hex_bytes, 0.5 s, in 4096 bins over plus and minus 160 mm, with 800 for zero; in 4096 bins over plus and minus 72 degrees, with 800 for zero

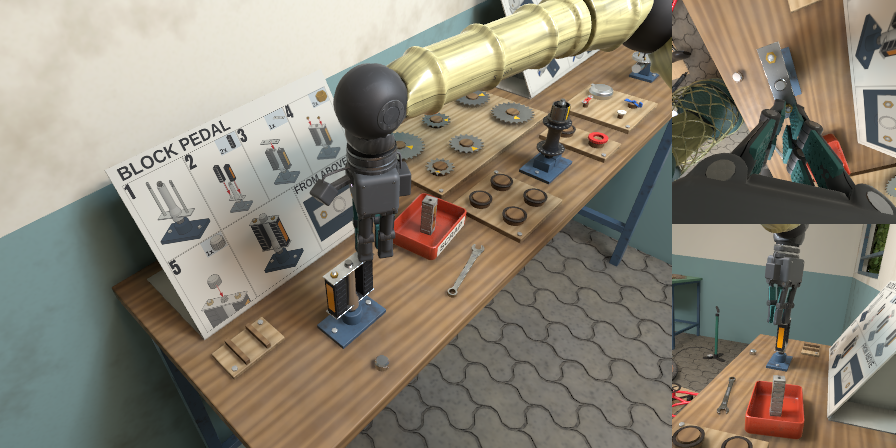R 24 520 538, 0 100 0, -16 0 99, 9. Camera 667, -4 66 75, 100 6 0

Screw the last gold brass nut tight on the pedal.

8137A98007FE804A53FFF
